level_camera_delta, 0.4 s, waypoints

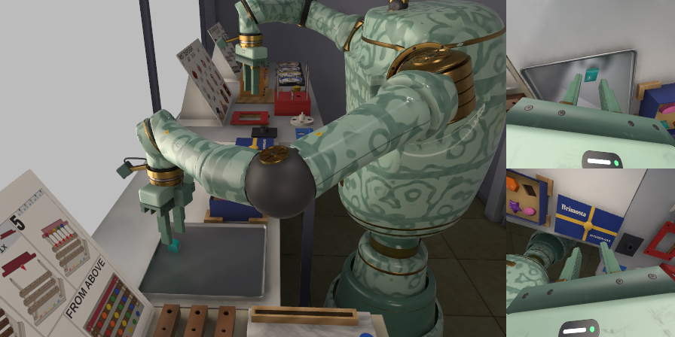R -9 295 1155, -1 100 0, -47 0 88, 36. L -166 461 666, 0 100 0, 44 0 90, 32. Base. Camera 1367, -1 43 90, 100 1 0

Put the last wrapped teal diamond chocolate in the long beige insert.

R500500500 L499519502 B500500500
